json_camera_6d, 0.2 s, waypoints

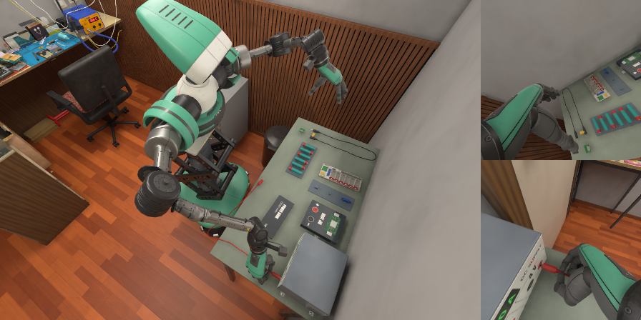R 109 410 829, 50 51 70, -50 83 -24, 0, tips 18 38 105, 19 56 107, 7 43 74, -10 40 65, -21 39 59. L 340 -255 906, 1 56 83, -91 -33 24, 96, tips 15 12 123, 21 -106 124, 4 -106 125, -13 -107 122, -28 -104 102. Base. Camera 945, -2 -56 -83
{"right": {"position": [0.109, 0.410, 0.829], "rotation": [0.704, 0.233, -0.671, -0.503, 0.830, -0.239], "gripper": 0.000, "thumb": [0.018, 0.038, 0.105], "index": [0.019, 0.056, 0.107], "middle": [0.007, 0.043, 0.074], "ring": [-0.010, 0.040, 0.065], "little": [-0.021, 0.039, 0.059]}, "left": {"position": [0.340, -0.255, 0.906], "rotation": [-0.407, 0.758, -0.510, -0.913, -0.329, 0.240], "gripper": 0.096, "thumb": [0.015, 0.012, 0.123], "index": [0.021, -0.106, 0.124], "middle": [0.004, -0.106, 0.125], "ring": [-0.013, -0.107, 0.122], "little": [-0.028, -0.104, 0.102]}, "base": [0.000, 0.000, 0.000]}

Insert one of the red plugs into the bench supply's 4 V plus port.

{"right": {"position": [0.110, 0.410, 0.828], "rotation": [0.703, 0.233, -0.671, -0.503, 0.830, -0.239], "gripper": 0.000, "thumb": [0.020, 0.050, 0.098], "index": [0.022, 0.044, 0.100], "middle": [0.007, 0.043, 0.070], "ring": [-0.010, 0.040, 0.062], "little": [-0.020, 0.039, 0.056]}, "left": {"position": [0.340, -0.254, 0.906], "rotation": [-0.407, 0.758, -0.510, -0.913, -0.329, 0.240], "gripper": 0.096, "thumb": [0.015, 0.012, 0.123], "index": [0.021, -0.106, 0.124], "middle": [0.004, -0.106, 0.125], "ring": [-0.013, -0.107, 0.122], "little": [-0.028, -0.104, 0.102]}, "base": [0.000, 0.000, 0.000]}
